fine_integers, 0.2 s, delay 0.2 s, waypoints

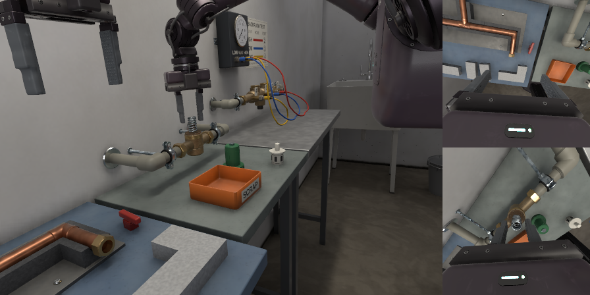R 561 -4 147, 0 -1 -100, -71 -70 1, 38. L 495 364 271, 0 0 -100, 0 -100 0, 110. Base. Camera 164 627 278, 43 -86 -28, -90 -43 -7
56126,-446,14729,28934,-12081,-7,3813,49454,36397,27074,31400,-9,-21,11000,0,0,0

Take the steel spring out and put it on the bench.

56138,-396,13856,28989,-11865,14,3813,49537,36482,26978,31405,-7,-19,11000,-47,-48,-1
